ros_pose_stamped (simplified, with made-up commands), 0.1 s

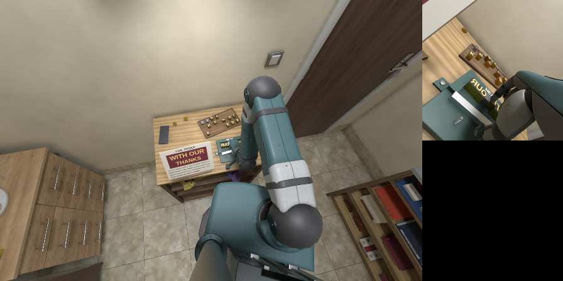R 421 163 46, 22 1 -98, 86 47 20, 35, tips 15 12 124, 15 81 125, 7 44 73. Base. Head 14 63. Camera 1 188 950, 44 11 -89, 24 -97 0
pose: {position: {x: 0.4212, y: 0.1632, z: 0.0464}, orientation: {x: 0.513, y: 0.851, z: 0.062, w: 0.091}}
gripper: {position: 0.0347}
thumb: {thumb_x: 0.0152, thumb_y: 0.0125, thumb_z: 0.1242}
index: {index_x: 0.0149, index_y: 0.0807, index_z: 0.1252}
middle: {middle_x: 0.0065, middle_y: 0.0436, middle_z: 0.0729}
base: {forward: 0.0000, left: 0.0000, turn_left: 0.000}
head: {pan: 0.245, tilt: 1.104}

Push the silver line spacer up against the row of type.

pose: {position: {x: 0.4233, y: 0.1636, z: 0.0504}, orientation: {x: 0.523, y: 0.835, z: 0.123, w: 0.120}}
gripper: {position: 0.0348}
thumb: {thumb_x: 0.0148, thumb_y: 0.0118, thumb_z: 0.1240}
index: {index_x: 0.0148, index_y: 0.0811, index_z: 0.1250}
middle: {middle_x: 0.0065, middle_y: 0.0437, middle_z: 0.0734}
base: {forward: 0.0001, left: 0.0000, turn_left: 0.000}
head: {pan: 0.243, tilt: 1.103}
